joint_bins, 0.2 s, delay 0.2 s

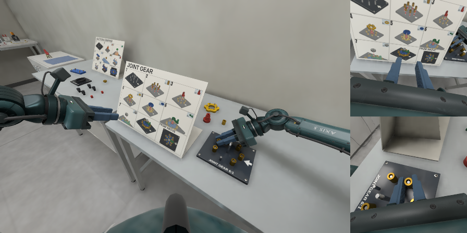R joints 70 64 -87 99 -49 51 -75, 456 -183 884, 6 79 -61, 100 -8 0, 17. L joints 23 69 -7 135 -100 61 8, 430 208 1044, 61 -55 -57, -67 -74 0, 32. Torso joints 359. Base. Camera 114 0 1297, 77 0 -64, 1 -100 0

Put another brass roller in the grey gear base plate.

128 128 128 128 128 128 128 78 128 128 128 128 128 128 128 74 128 128 128 128
